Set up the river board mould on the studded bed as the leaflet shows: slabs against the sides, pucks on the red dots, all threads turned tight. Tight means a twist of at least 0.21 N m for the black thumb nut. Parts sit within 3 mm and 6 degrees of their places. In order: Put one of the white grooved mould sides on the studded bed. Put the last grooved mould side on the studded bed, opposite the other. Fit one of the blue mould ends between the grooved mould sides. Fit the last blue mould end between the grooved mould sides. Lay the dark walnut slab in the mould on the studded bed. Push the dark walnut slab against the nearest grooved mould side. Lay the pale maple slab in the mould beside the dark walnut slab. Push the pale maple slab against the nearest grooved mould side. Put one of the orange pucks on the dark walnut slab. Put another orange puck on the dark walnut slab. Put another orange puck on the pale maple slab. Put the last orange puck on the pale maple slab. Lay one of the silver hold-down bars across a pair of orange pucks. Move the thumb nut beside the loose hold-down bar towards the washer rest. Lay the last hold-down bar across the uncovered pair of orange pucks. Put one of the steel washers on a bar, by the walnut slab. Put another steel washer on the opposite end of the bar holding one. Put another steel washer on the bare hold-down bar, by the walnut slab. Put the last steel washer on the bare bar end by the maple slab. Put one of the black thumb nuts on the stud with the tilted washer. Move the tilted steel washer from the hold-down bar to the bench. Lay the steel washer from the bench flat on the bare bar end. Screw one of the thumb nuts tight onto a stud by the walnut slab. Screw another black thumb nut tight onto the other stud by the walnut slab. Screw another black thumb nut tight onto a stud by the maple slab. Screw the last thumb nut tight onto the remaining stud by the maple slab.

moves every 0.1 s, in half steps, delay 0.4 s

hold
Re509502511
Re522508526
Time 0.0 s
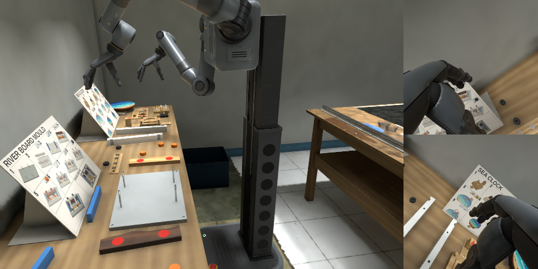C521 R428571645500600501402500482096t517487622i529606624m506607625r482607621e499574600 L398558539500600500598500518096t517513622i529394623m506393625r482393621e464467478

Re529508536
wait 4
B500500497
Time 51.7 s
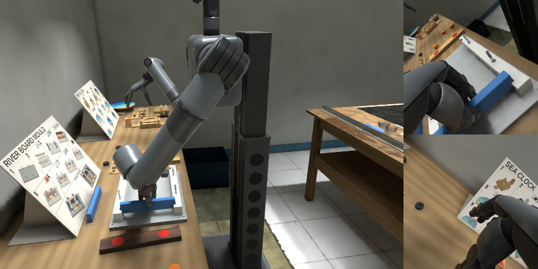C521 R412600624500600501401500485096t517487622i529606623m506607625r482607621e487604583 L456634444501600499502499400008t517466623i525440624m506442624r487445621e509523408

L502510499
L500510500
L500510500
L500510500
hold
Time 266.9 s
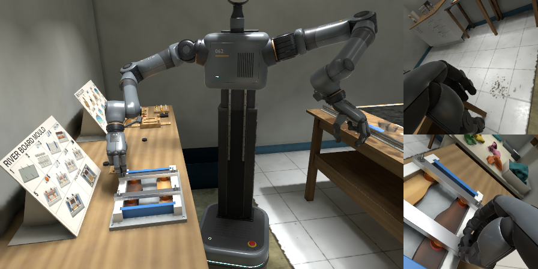C521 R422625487499600500516500401019t517527624i525562625m506563624r486543556e413557597 L619596473500600500416500554039t517481624i526425625m506426625r487460566e652507545

hold
R497502499
hold
hold
R500502500
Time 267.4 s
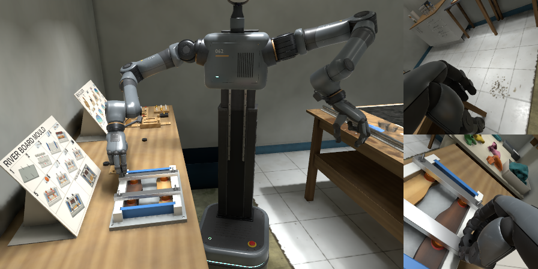C521 R422625487499600499516500401019t517527623i525562625m506564624r486543556e413557598 L619596473500600500416500554039t517481624i526425625m506426625r487460566e652507545

hold
hold
Rt500510498m500497499
R500508500
R500512500
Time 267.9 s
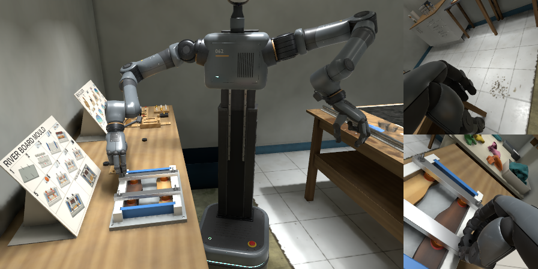C521 R422625487499600500516500401019t517527624i525562625m506564624r486543556e413557597 L619596473500600500416500554039t517481624i526425625m506426625r487460566e652507545

R500516500
R500500500
R498498501
hold
hold
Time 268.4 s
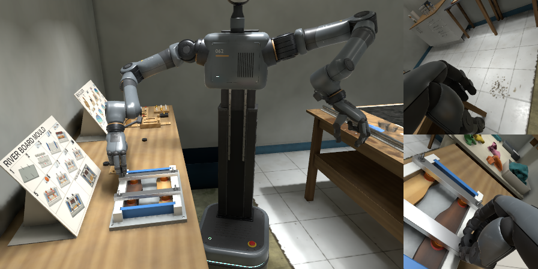C521 R422626487499600499516499401019t517527623i525562625m506564624r486543556e413558597 L619596473500600500416500554039t517481624i526425625m506426625r487460566e652507545

hold
hold
R498490501
R498480501t501506498i500496498m500497499
R500484500
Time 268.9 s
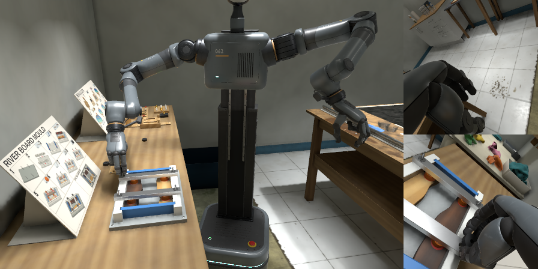C521 R422625487499600500516500401019t516527624i525561625m506564625r486543556e413557597 L619596473500600500416500554039t517481624i526425625m506426625r487460566e652507545

hold
R502498499t501507499
hold
hold
R500504500
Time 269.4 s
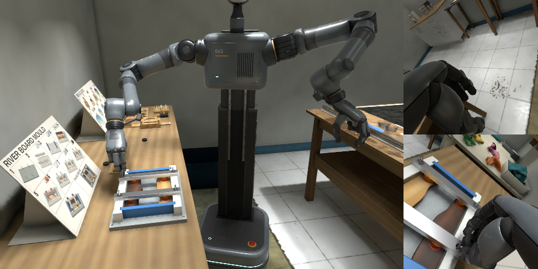C521 R422623487499600500516500401020t517527623i525561624m506564625r486543556e413556598 L619596473500600500416500554039t517481624i526425625m506426625r487460566e652507545

R502508499
R503510498503500501500
R503510498
R500512500500500500500
R499512503
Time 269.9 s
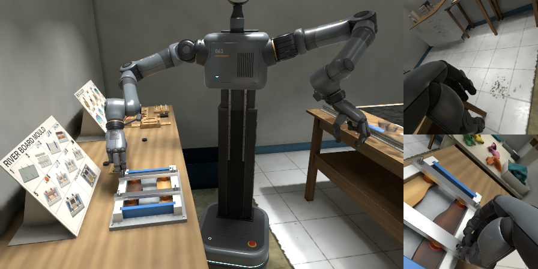C521 R422623487499600500516500401020t517527624i525561624m506564625r486543556e413556597 L619596473500600500416500554039t517481624i526425625m506426625r487460566e652507545

R499512503
R500500500t501508498m500496499
Rt501509498
hold
R498500501
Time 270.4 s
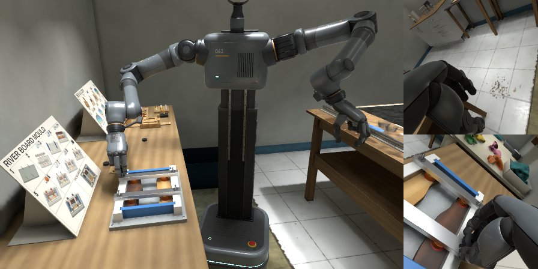C521 R422626486499600500516500401019t517527623i525561624m506564624r486543556e413558597 L619596473500600500416500554039t517481624i526425625m506426625r487460566e652507545

hold
hold
hold
hold
R501502502
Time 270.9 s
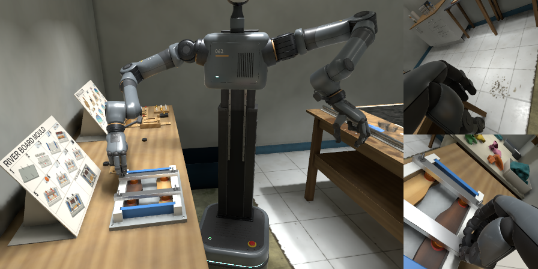C521 R422625486499600500516501401019t517527623i525561624m506564625r486543556e413557597 L619596473500600500416500554039t517481624i526425625m506426625r487460566e652507545

hold
R502502499
R502502499
R503502501
R503502501499500498500
R501502502
R501502504m500495498
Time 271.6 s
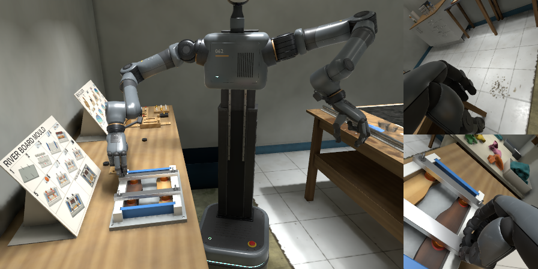C521 R423626487499600500516501401019t517527623i525561624m506564625r486543556e413558597 L619596473500600500416500554039t517481624i526425625m506426625r487460566e652507545

Rt501510498i500495499
R498502501
hold
R497502499
hold
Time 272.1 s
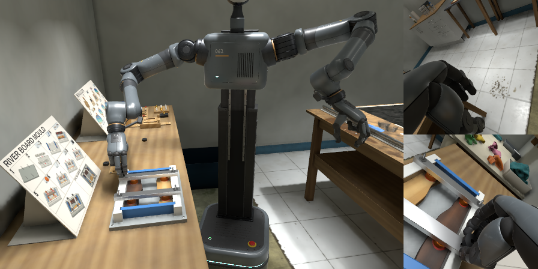C521 R423626487500600500516500401019t517527623i525562624m506564625r486543556e413558597 L619596473500600500416500554039t517481624i526425625m506426625r487460566e652507545

hold
R502502499
hold
R500502500
hold
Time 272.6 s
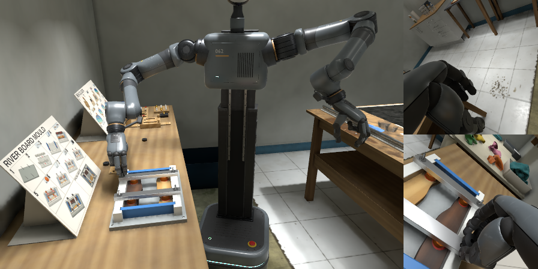C521 R422626487500600500516500401019t517527623i525561625m506564624r486543556e413558597 L619596473500600500416500554039t517481624i526425625m506426625r487460566e652507545

hold
hold
R500508500
R500512500
R500516500
R500500500
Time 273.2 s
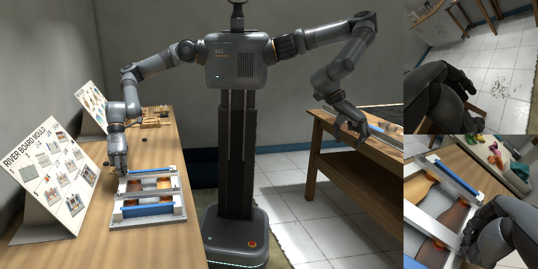C521 R423626487500600500516500401019t517527623i525561625m506564624r486543556e413558597 L619596473500600500416500554039t517481624i526425625m506426625r487460566e652507545

hold
hold
hold
hold
hold
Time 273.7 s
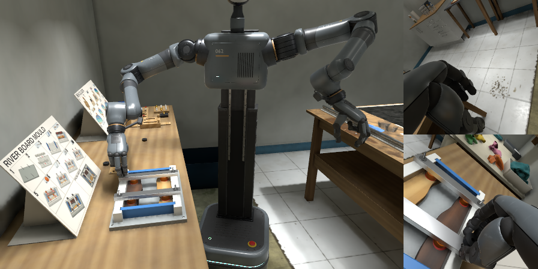C521 R423626487500600500516500401019t517528623i525561625m506564624r486543556e413558597 L619596473500600500416500554039t517481624i526425625m506426625r487460566e652507545

R500486500
R500476500
R498480501
hold
hold
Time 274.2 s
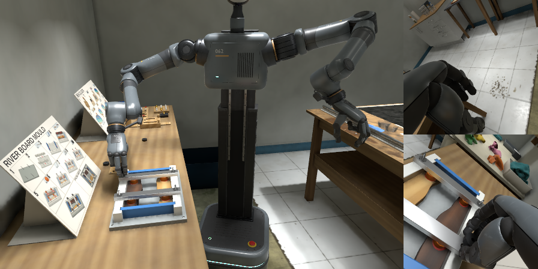C521 R423625487500600500516500401019t517528623i525561625m506564624r486543556e413557597 L619596473500600500416500554039t517481624i526425625m506426625r487460566e652507545

hold
R500502500
R500504500
R500508500
R499510498
R497512499501500502500
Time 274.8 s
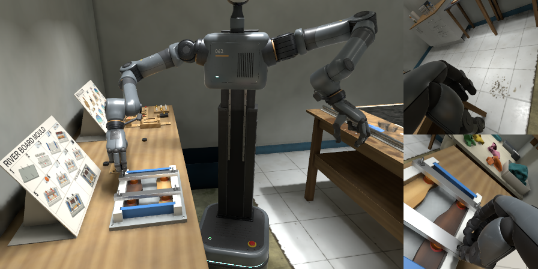C521 R423623487500600500516500401019t517528623i525561625m506564624r486543556e413556598 L619596473500600500416500554039t517481624i526425625m506426625r487460566e652507545

R498512501
R500512500
R500512500
R500512500t501510498i500495499m500493498
R500512500t500505499i500497500
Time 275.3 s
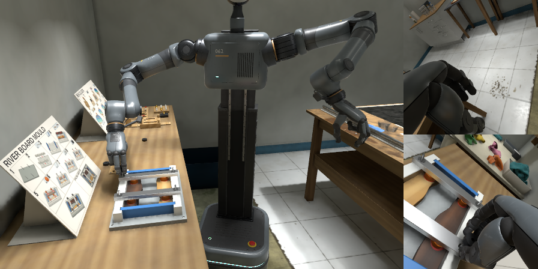C521 R422626487499600500516501401019t517528623i525561625m506564624r486543556e413557597 L619596473500600500416500554039t517481624i526425625m506426625r487460566e652507545

R500512500i500497500
R499496498t500505499i500497499m500499500
Rt500505499i500497499m500498500
hold
Rt500506498i500498500m500498500
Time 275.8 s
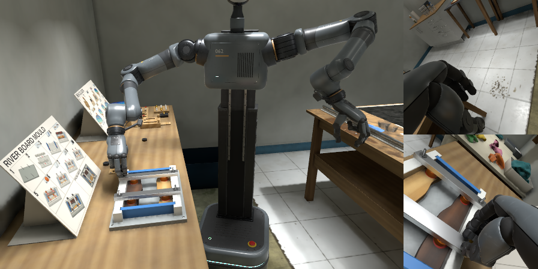C521 R422629487499600501516501401004t517535622i524555624m506557622r486543556e414559597 L619596473500600500416500554039t517481624i526425625m506426625r487460566e652507545

Rt500506498
Ri500498500
R499496496t500506499m500499500
R500494493497500499500
R499494491t501507498
